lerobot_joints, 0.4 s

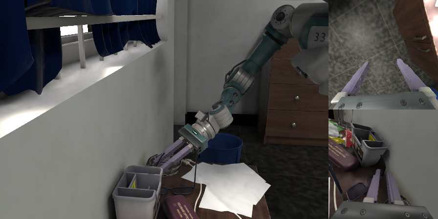R joints 21 29 -43 79 -26 -37 -129, 507 -223 74, 89 -9 -45, 8 -93 35, 16. L joints 37 69 -47 111 72 -88 -122, 299 307 131, 3 -1 -100, 39 -92 2, 80. Torso joints 281. Camera 967 415 465, -57 -77 -29, -80 59 0
{"right_j1.pos": 20.6, "right_j2.pos": 28.9, "right_j3.pos": -43.4, "right_j4.pos": 79.0, "right_j5.pos": -26.2, "right_j6.pos": -36.8, "right_j7.pos": -128.5, "right_grip.pos": 21, "left_j1.pos": 37.5, "left_j2.pos": 69.0, "left_j3.pos": -46.5, "left_j4.pos": 110.8, "left_j5.pos": 71.6, "left_j6.pos": -87.6, "left_j7.pos": -122.1, "left_grip.pos": 100, "t1.pos": 280.6}

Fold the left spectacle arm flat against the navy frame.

{"right_j1.pos": 28.8, "right_j2.pos": 40.9, "right_j3.pos": -49.7, "right_j4.pos": 84.3, "right_j5.pos": 7.3, "right_j6.pos": -39.5, "right_j7.pos": -141.4, "right_grip.pos": 16, "left_j1.pos": 37.5, "left_j2.pos": 68.9, "left_j3.pos": -46.5, "left_j4.pos": 110.8, "left_j5.pos": 71.6, "left_j6.pos": -87.6, "left_j7.pos": -122.1, "left_grip.pos": 100, "t1.pos": 280.6}
